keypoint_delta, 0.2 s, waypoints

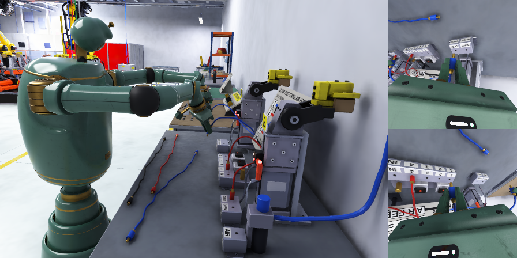R 71 308 1108, 37 84 39, -50 -18 85, 15. L 89 308 1419, 32 85 -42, 60 16 78, 14. Base. Camera 494, 1 27 96, 100 -3 0

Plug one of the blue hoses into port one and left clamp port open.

R518538529525480512538488487 L515537476523481490539489512 B500500500
